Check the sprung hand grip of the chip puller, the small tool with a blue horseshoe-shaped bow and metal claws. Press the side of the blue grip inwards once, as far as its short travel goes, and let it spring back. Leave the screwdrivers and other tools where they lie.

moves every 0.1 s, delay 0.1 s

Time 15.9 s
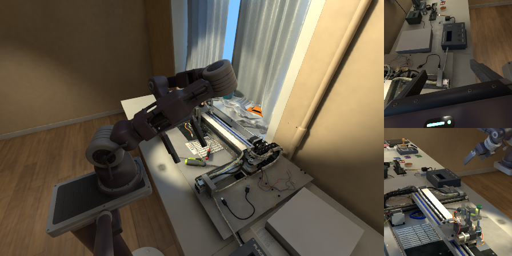C535 R499598348546571446425498434110e516534350

hold
R501501501502502498500e497494500
R502502504505504494500e492485500
R505503507510508489500e484473501
R507504510515513484500e475463504
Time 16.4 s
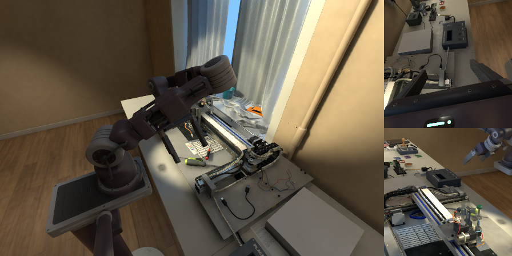C535 R499599349547571447423505437110e515532350

R510505513519517479500e473466508
R511506515523519475500e478479515
R511507516525519475500e482487519
R512507516526520475500e480488521
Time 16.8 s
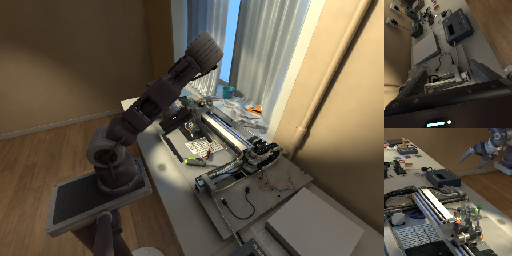C535 R503601354557568454418543462110e505520354

R512506516527520475500
R512506516528519476500
R511507517530518478500
R512508517531517479500e496507517
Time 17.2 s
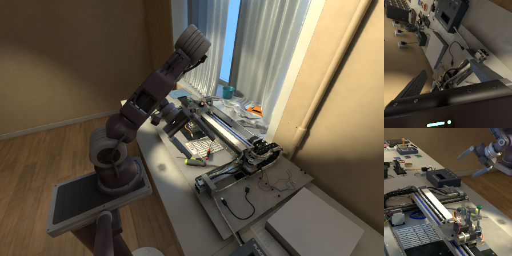C535 R508604361568562462434575505110e499518363

R512507517533516479500e498510517
R512507517534515480500e498511517
R511507518535514482500e498511516
R512507518536514483500e500513515
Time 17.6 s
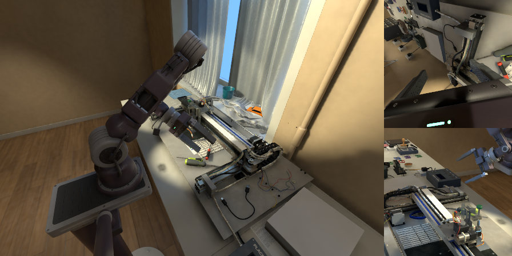C535 R513607368578557473463577552110e497521370

R512507518537513485500
R512507519538512486500e495509515
R512508519539511488500e495508514
R511508519539510490500e495508513
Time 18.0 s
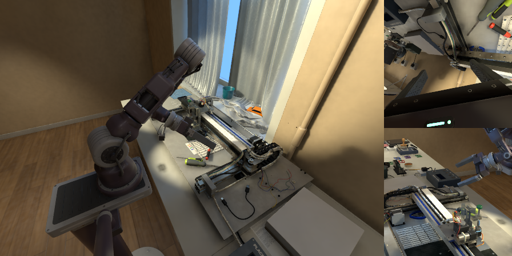C535 R518610375585550486489545589110e497526376

R511508519540509492500e497510511
R511507519541508494500e497510511
R511508519540507496500e500511508
R511508519541507498500e501511507
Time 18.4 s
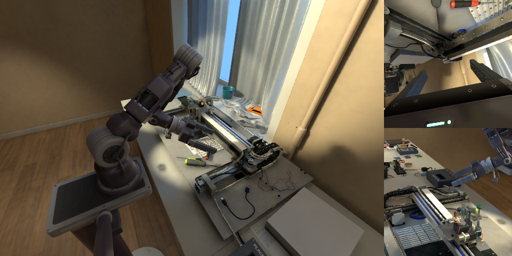C535 R523613383589545501503492600110e495530381

R511508520541507501500e504511504
R511508520541506503500e506510502
R511508520540505505500e509511498
R511509520541504506500
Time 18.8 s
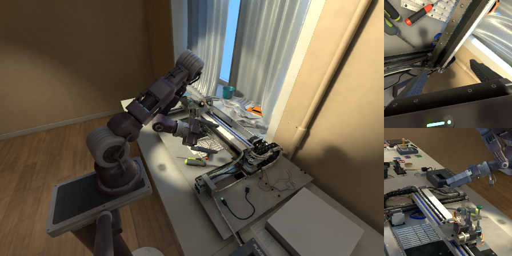C535 R527616391590541517512440579110e497535383

R511511518539503506500e516522497
R511515516536502504500e509530508
R510519512529501499500e500542520
R509524507521501494500e493554527
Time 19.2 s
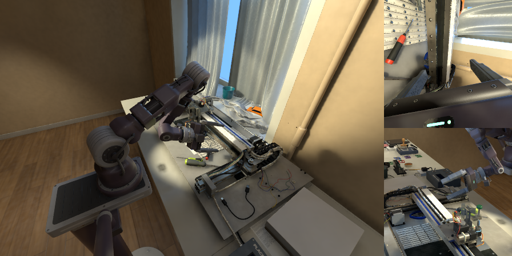C535 R532621398588533533519410539110e501543383

R507524503513500492500e490553525
R504519501507500492500e491542518
R502511499503500495500e494525509
hold
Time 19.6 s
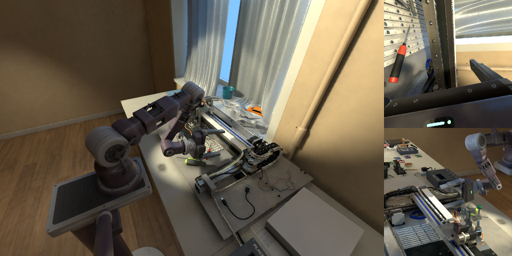C535 R534629399591518538510403523110e499563392

hold
R501500500
R508501499501500501500e499498500
R517502497504501501500e499496500
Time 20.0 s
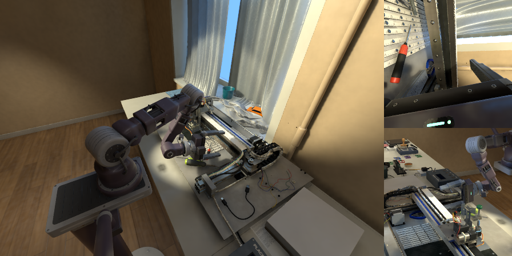C535 R534630399591517538509403522110e498565393

R528503495506501502500e501495499
R536504494508502503500e508494493
R538504494508502504500e514494486
R534504495507501503500
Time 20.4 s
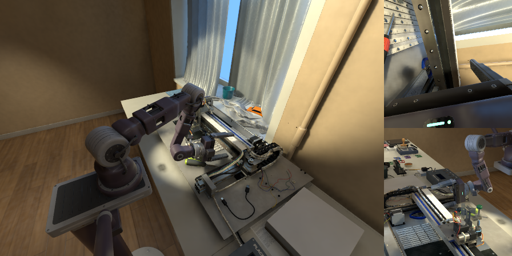C535 R546631397591517538512402513110e499564392

R527504498505501502500
R522505501
R517505504
R514504505
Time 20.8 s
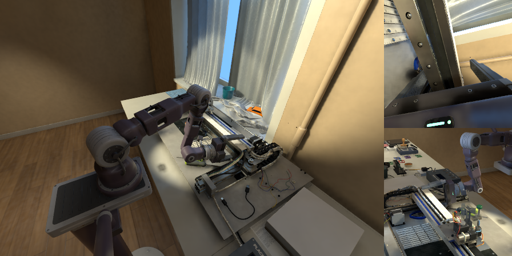C535 R557633397591516538515401507110e504563387

R508502503
hold
hold
hold
R500501500
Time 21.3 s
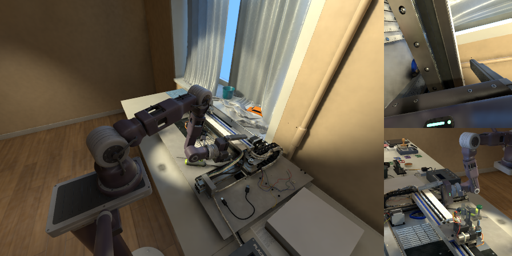C535 R560634398591517538515401507110e505563386

R500503500
R500505500
R500505500
R500505500
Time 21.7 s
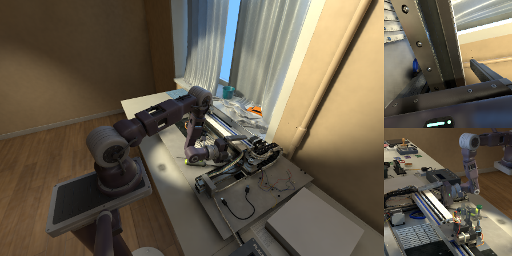C535 R560635398591516538515401507110e505564386

R500505500
R500500500
hold
hold
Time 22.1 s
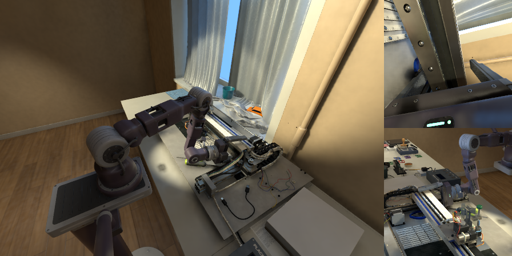C535 R560636398591516538515401507110e505565386

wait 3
R498501502
R497502505
R496502507
R496502507
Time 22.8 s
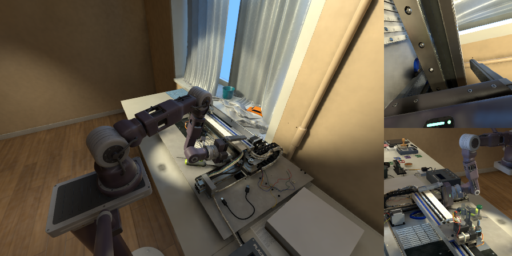C535 R559636399591516538514401507109e505565386

R496502507
R496502508
R496501508
R496501508
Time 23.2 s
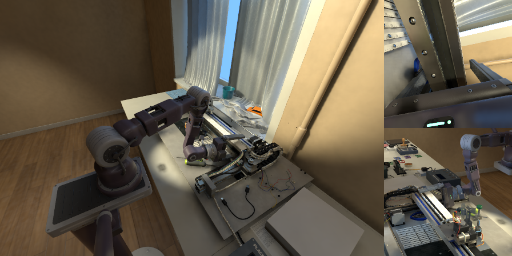C535 R558636401591516538514401507109e504565387

R496502507
R495502507
R495501507
R496501508
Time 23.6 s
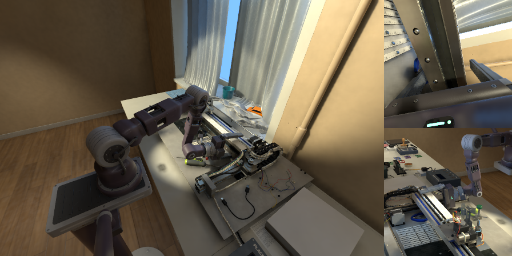C535 R557636404591516538514401507109e502564389

R496501508
R496501507
R496501507
R496501506
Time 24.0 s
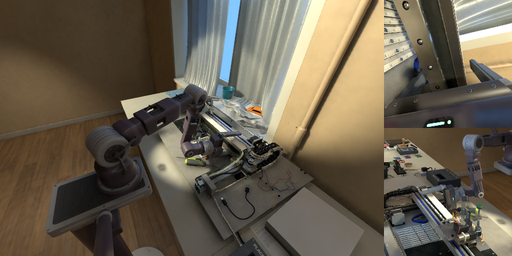C535 R555636406591516538514401507110e501564390

R497501505
hold
hold
hold
